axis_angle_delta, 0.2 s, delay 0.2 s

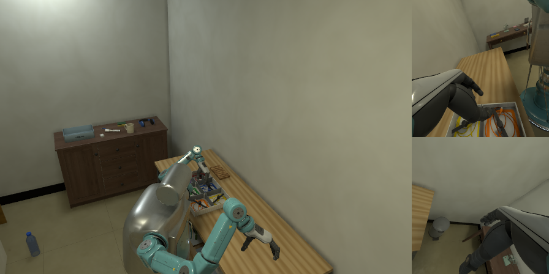R 505 -257 538, 0 0 -100, 100 0 0, 96, tips 15 -12 123, 21 106 124, 4 106 125. L 99 531 224, -14 -31 -94, -91 41 0, 20, tips 15 -22 124, 15 -71 125, 7 -43 74. Base. Camera 453 -1039 1406, -18 87 -46, 97 22 3

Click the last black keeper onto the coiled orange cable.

done
